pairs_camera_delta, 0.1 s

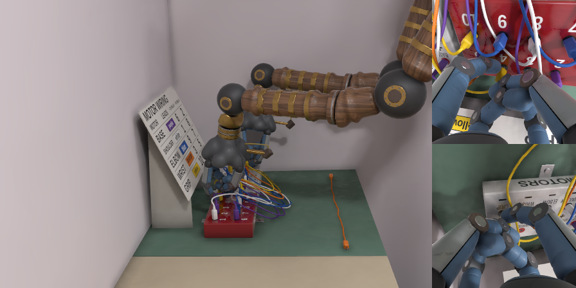R 109 62 1860, -15 98 9, -77 -6 -63, 0, tips 0 17 151, 9 -2 174, 0 -24 111, -18 -1 180. L 15 137 1593, -10 89 45, 61 41 -68, 0, tips 0 -16 152, 20 0 179, 0 24 112, -20 0 179. Base. Camera 600, -6 -97 -25

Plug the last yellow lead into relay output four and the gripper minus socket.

R: position x=+1 y=+5 z=+1 rotation rx=+0.0 ry=+0.2 rz=-0.2 thumb thumb_x=+0 thumb_y=-7 thumb_z=+5 index index_x=+5 index_y=+0 index_z=+1 middle middle_x=+0 middle_y=-2 middle_z=+1 ring ring_x=-1 ring_y=+0 ring_z=+0 | L: position x=+1 y=+5 z=+1 rotation rx=-0.1 ry=+0.1 rz=-0.2 grip=+1 thumb thumb_x=+0 thumb_y=+8 thumb_z=+8 index index_x=+0 index_y=+0 index_z=+0 middle middle_x=+0 middle_y=+2 middle_z=+1 ring ring_x=+0 ring_y=+0 ring_z=+0
